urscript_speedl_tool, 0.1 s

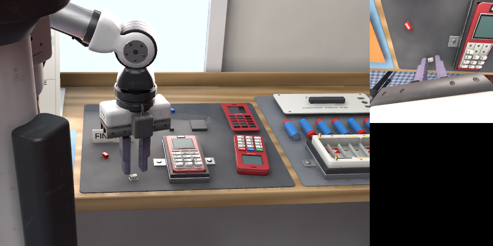R -60 528 847, 0 100 0, 92 0 40, 20. Base. Camera 554, 2 46 89, 100 -5 0

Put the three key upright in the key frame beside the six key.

speedl(in_tool([-0.001, -0.001, 0.024, 0.00, 0.00, 0.00]), a=5)
rq_move(208)
set_base([0.000, 0.000, 0.00])
